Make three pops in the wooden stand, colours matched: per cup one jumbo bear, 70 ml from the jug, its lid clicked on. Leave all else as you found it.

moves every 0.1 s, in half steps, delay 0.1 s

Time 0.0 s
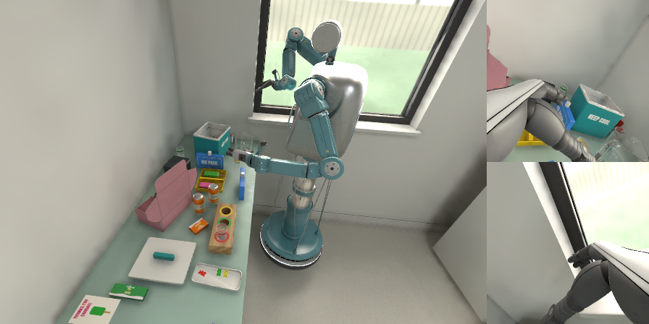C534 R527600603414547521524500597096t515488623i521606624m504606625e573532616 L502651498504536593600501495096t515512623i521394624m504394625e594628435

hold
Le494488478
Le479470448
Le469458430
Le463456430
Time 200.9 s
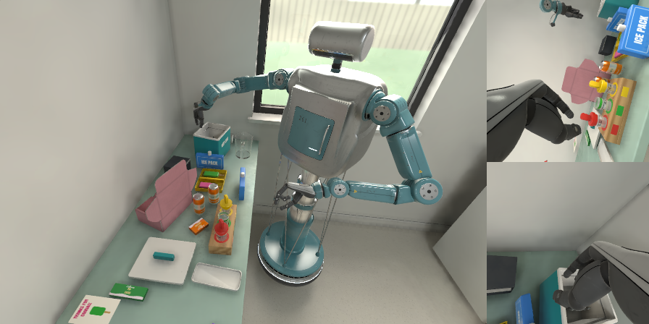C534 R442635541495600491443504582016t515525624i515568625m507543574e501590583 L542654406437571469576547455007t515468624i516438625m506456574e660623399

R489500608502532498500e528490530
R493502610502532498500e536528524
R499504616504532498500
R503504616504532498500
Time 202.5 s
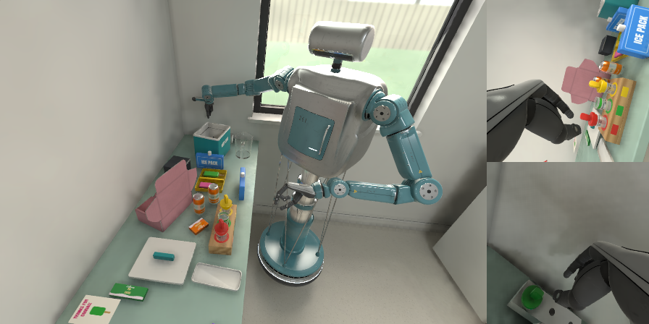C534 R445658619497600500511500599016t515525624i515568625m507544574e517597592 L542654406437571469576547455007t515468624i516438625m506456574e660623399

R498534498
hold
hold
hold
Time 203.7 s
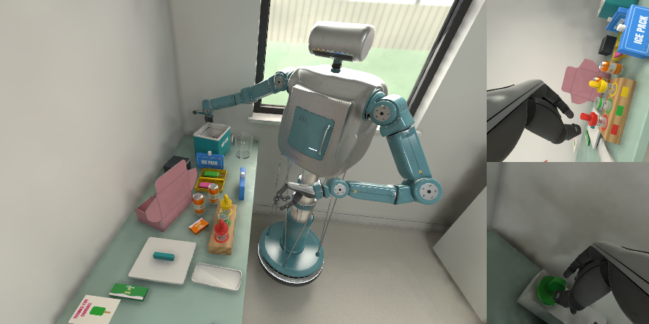C534 R444679620497600500511500599016t515525624i515568625m507544574e512606583 L542654406437571469576547455007t515468624i516438625m506456574e660623399

R498520500
hold
hold
hold
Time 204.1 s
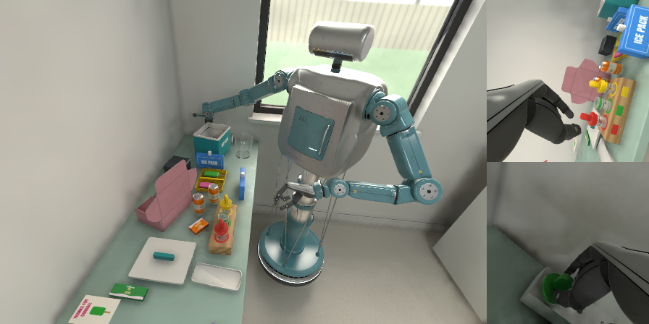C534 R444683620497600500511500599016t515525624i515568625m507544574e510608580 L542654406437571469576547455007t515468624i516438625m506456574e660623399

Rt500503501i500495500
hold
Rt500504500i500495500
Rt500505500i501495500
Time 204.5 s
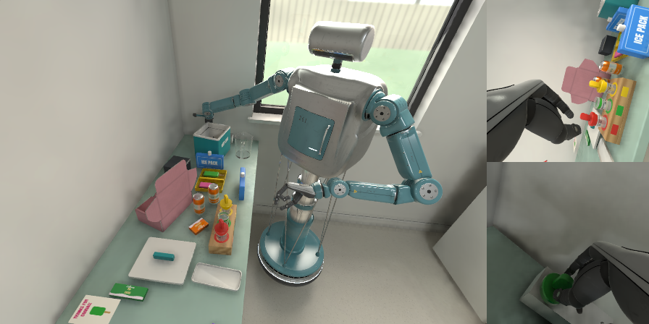C534 R444683620497600500511500599012t515527625i515565625m507544574e510608580 L542654406437571469576547455007t515468624i516438625m506456574e660623399

Rt500505500i501495500
Rt500504500i501495500
Rt499505500i500495500
Rt499505500i500495500
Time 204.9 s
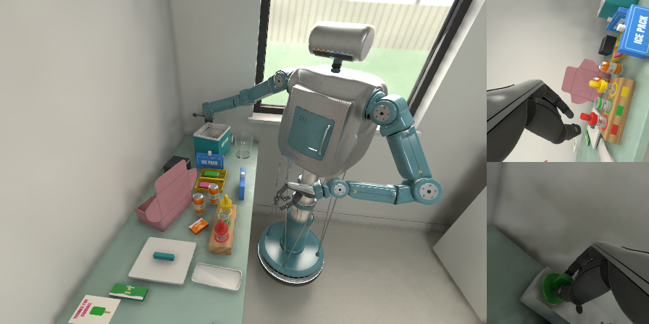C534 R444683620497600500511500599004t516532625i516559626m507544574e510608580 L542654406437571469576547455007t515468624i516438625m506456574e660623399

Rt500503500
Rt502510497i502489496m500500499
Rt503520492i504480491m500500497
Rt503528487i505473486
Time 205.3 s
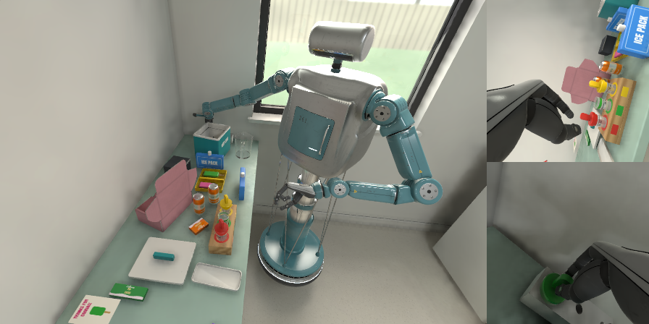C534 R444683620497600501511500599001t515534625i516556626m507544573e510608580 L542654406437571469576547455007t515468624i516438625m506456574e660623399

Rm500500497
Rt504528488i501473486m500500497
Rt507527488m500500497
Rt508528488m500500497
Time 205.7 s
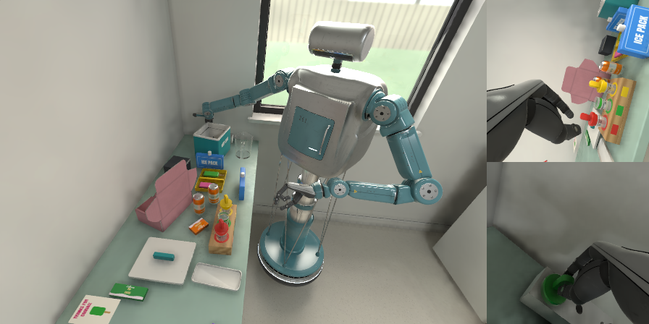C534 R444683620497600501511500599000t512536624i517555625m507544569e510608580 L542654406437571469576547455007t515468624i516438625m506456574e660623399

hold
R500496500t508528488m500500497
R500476500
R500450500
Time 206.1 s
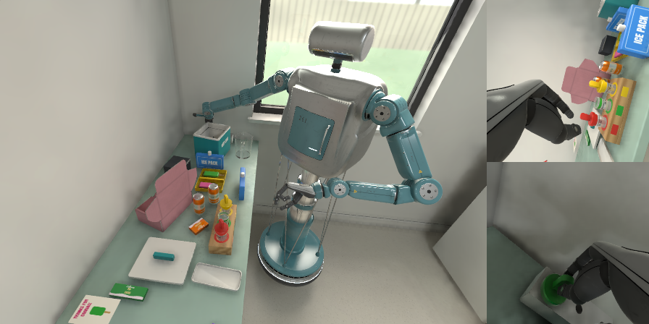C534 R444682620497600500511500599000t512536624i517555625m507544566e510608580 L542654406437571469576547455007t515468624i516438625m506456574e660623399

R500432500t509528488m500501497
R500422500
R500412500
R500402500
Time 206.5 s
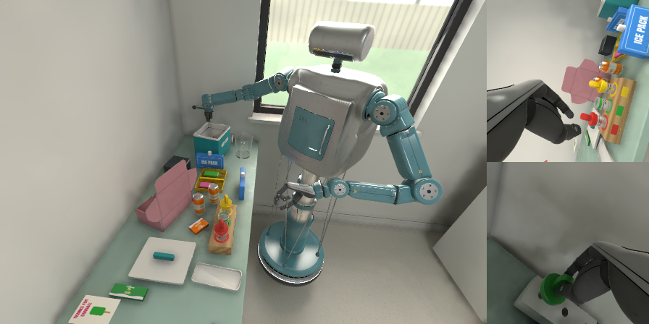C534 R444665620496600501511500599000t515535624i517555625m507545563e515601589 L542654406437571469576547455007t515468624i516438625m506456574e660623399

R500394500e512456532
R502392494498498500500e510460528
R506400474498492502500
R511412452498484506500
